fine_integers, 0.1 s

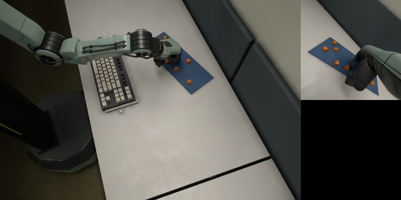R 658 -266 830, 0 0 -100, 99 16 0, 7, tips 22 38 129, 24 75 130, 8 53 89, -13 48 79. Camera 370 -762 1620, 16 41 -90, 89 -46 -5
65768,-26598,82962,20357,23921,22,661,2240,3819,12875,2361,7508,13047,753,5271,8914,-1326,4837,7949

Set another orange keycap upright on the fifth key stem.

66328,-26230,82449,20362,23914,18,639,2246,3814,12868,2351,7479,13033,791,5248,8878,-1324,4816,7902
